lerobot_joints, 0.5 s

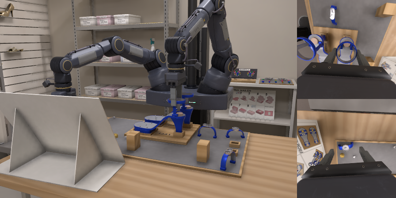R joints 9 70 -11 28 -9 78 71, 675 -352 884, 0 0 -100, -99 -12 0, 82. L joints -32 44 -21 87 -6 57 110, 505 79 954, -1 1 -100, 100 0 -1, 62. Torso joints 530. Base. Camera 1524 409 1199, -89 -40 -22, -40 91 -2
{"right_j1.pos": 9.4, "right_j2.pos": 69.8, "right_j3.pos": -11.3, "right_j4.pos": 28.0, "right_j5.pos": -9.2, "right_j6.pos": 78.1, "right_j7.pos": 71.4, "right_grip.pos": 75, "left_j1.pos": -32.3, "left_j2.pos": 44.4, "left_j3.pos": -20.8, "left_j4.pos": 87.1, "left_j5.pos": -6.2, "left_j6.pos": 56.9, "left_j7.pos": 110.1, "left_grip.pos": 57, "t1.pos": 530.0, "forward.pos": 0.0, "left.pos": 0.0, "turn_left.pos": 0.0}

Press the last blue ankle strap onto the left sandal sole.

{"right_j1.pos": 9.4, "right_j2.pos": 69.7, "right_j3.pos": -11.3, "right_j4.pos": 28.1, "right_j5.pos": -9.2, "right_j6.pos": 78.0, "right_j7.pos": 71.4, "right_grip.pos": 75, "left_j1.pos": -32.3, "left_j2.pos": 44.5, "left_j3.pos": -20.8, "left_j4.pos": 87.0, "left_j5.pos": -6.2, "left_j6.pos": 57.1, "left_j7.pos": 110.0, "left_grip.pos": 71, "t1.pos": 530.1, "forward.pos": 0.1, "left.pos": -0.2, "turn_left.pos": 0.0}
